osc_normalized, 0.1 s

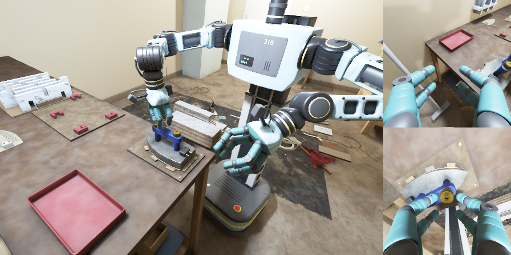R 526 -102 125, -11 3 -99, -29 -96 0, 32, tips 18 -24 131, 19 24 131, -19 24 131, -19 -24 131. L 560 206 179, 72 -40 -57, -49 -87 0, 44, tips 19 30 131, 19 -30 131, -19 -30 131, -19 30 131. Base. Camera 862 370 491, -60 -57 -57, -71 70 5

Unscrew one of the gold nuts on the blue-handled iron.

[0.000, 0.000, 0.000, -0.001, 0.000, -0.006, 0.43, 0.000, 0.000, 0.000, 0.000, 0.000, 0.000, 0.000, 0.000, 0.000, 0.000, 0.000, 0.000, 0.000, 0.000, 0.000, 0.000, 0.000, 0.000, 0.22, 0.000, 0.000, 0.000, 0.000, 0.000, 0.000, 0.000, 0.000, 0.000, 0.000, 0.000, 0.000, 0.000, 0.000, 0.000]
